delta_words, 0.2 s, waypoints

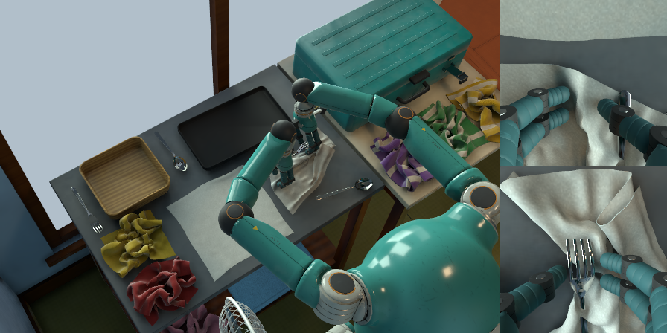R 216 1662 1106, 12 98 -17, 58 -21 -79, 31, tips 0 -25 145, 12 24 147, -12 23 147. L 127 1667 989, 1 100 -2, -52 2 85, 26, tips 0 22 146, 12 -21 146, -12 -21 146. Base. Camera 2466, 2 85 52, 100 -2 0

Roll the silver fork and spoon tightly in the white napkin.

R right 0 tipaway 0 open 1t500501499i500501500m500501500 L down 3 close 9t500495500i500505500m500505500 B501501500
